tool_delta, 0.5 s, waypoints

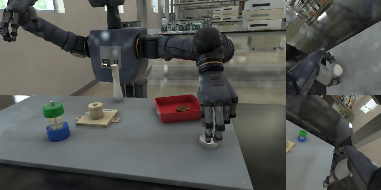R -397 40 755, 0 100 0, -39 0 -92, 96, tips 15 -12 123, 21 106 124, 4 106 125, -13 107 122, -28 104 102. L 142 262 451, 0 100 -1, 3 1 100, 55, tips 15 -12 125, 24 -81 125, 6 -82 126, -10 -40 66, -22 -39 60. Camera 301, -2 35 94, 100 6 0

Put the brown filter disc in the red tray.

R500500500 L499500524501501499501t500500500m500500500r500500499l501500499
